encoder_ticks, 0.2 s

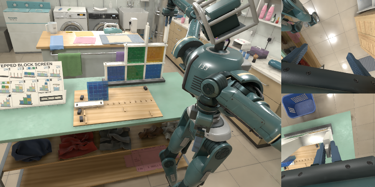R joints 51 133 -58 49 -73 99 14, -32 -777 497, 1 -14 -99, -100 -4 0, 15. L joints 124 88 -94 144 -65 106 -156, 238 302 373, 0 -1 -100, 57 82 -1, 110. Torso joints 480. Base. Camera 588 738 855, -24 -81 -53, -97 24 7
2623,3556,1388,2601,1220,3176,2205,15,3455,3055,975,3681,1309,3253,275,110,480,0,0,2048

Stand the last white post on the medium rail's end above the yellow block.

2634,3558,1379,2613,1218,3170,2205,0,3454,3055,975,3681,1309,3253,275,110,480,0,0,2048
